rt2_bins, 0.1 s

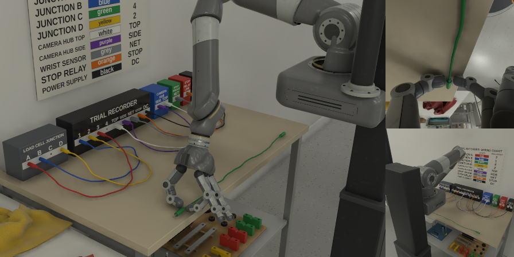R 303 350 6, -7 42 -91, -100 -6 5, 14, tips 0 -20 157, 30 123 158, 0 17 161, -30 125 157. Base. Camera -388 1323 761, 52 -76 -40, -82 -58 3

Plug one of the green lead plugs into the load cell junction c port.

0 128 128 128 128 128 128 245 128 128 128 128 128 128 128 126 128 128 128 128 128 128 128
